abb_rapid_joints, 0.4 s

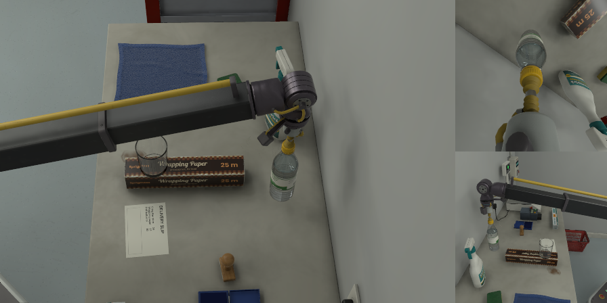R joints -50 100 318 283 0 -100 -50, 741 811 237, 0 0 -100, -99 -16 0, 0. Torso joints 641. Camera 1195 53 1457, -37 43 -82, 74 67 3
MoveAbsJ [-49.6,100.1,318.4,282.9,0.1,-99.9,-49.9], vmax, fine, tool0;
g_MoveTo 0.0;
Set_torso [641.2];

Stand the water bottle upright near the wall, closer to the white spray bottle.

MoveAbsJ [-49.5,98.9,316.8,281.7,0.2,-99.0,-49.9], vmax, fine, tool0;
